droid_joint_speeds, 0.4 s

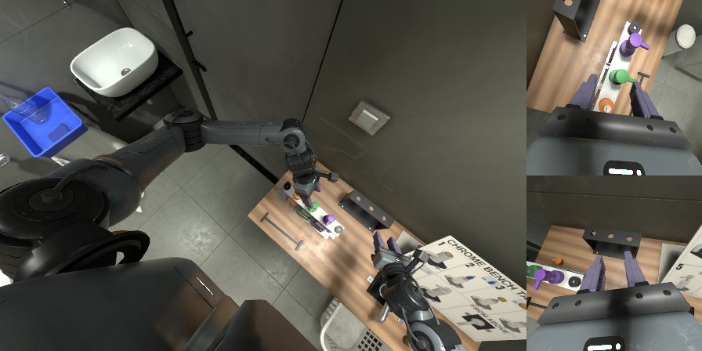R joints 70 68 -122 117 10 -32 -100, 472 -265 1115, 70 25 -67, 34 -94 0, 36. L joints 47 27 -65 92 -67 -18 -123, 438 2 1102, -1 -50 -87, -98 -18 12, 60. Torso joints 709. Base. Camera 200 34 1814, 24 21 -95, 66 -76 0

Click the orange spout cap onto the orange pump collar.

[0.00, 0.00, 0.00, 0.00, 0.00, 0.00, 0.00, 0.61, 0.42, -0.28, -0.32, -0.33, -0.35, -0.17, 1.57, 0.36, 0.001, 0.000, 0.000, 0.000]
